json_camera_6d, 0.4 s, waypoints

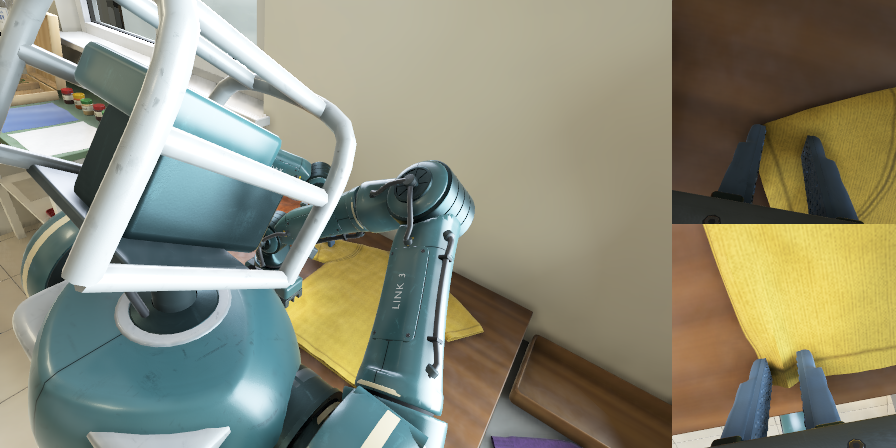R -132 185 772, -12 82 56, 80 42 -44, 21. L -29 39 1004, 4 68 73, 80 42 -43, 30. Base. Camera 614, 12 -82 -56
{"right": {"position": [-0.132, 0.185, 0.772], "rotation": [0.594, -0.392, 0.703, 0.796, 0.416, -0.440], "gripper": 0.021}, "left": {"position": [-0.029, 0.039, 1.004], "rotation": [0.596, -0.605, 0.529, 0.802, 0.416, -0.428], "gripper": 0.030}, "base": [0.000, 0.000, 0.000]}

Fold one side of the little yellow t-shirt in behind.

{"right": {"position": [-0.129, 0.190, 0.771], "rotation": [0.594, -0.390, 0.704, 0.795, 0.420, -0.438], "gripper": 0.013}, "left": {"position": [-0.025, 0.045, 1.004], "rotation": [0.599, -0.598, 0.533, 0.800, 0.419, -0.430], "gripper": 0.012}, "base": [0.000, 0.000, 0.000]}
